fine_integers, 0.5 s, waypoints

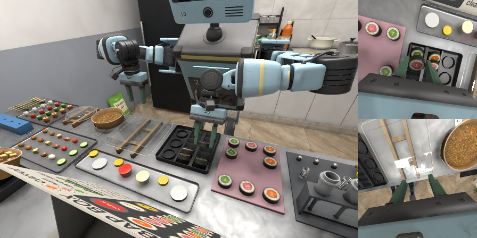R 412 -262 953, 1 0 -100, 0 -100 0, 56. L 516 73 892, 41 0 -91, 0 -100 0, 42. Base. Camera 948 187 1273, -76 -36 -54, -40 92 -5
41228,-26158,95314,-31394,27,-101,5570,51619,7346,89183,-30669,-24,-6625,4217,0,0,0

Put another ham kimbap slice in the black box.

41223,-26138,95332,-31391,28,-108,5570,51554,7345,87070,-30681,-32,-6692,4080,-9,15,0
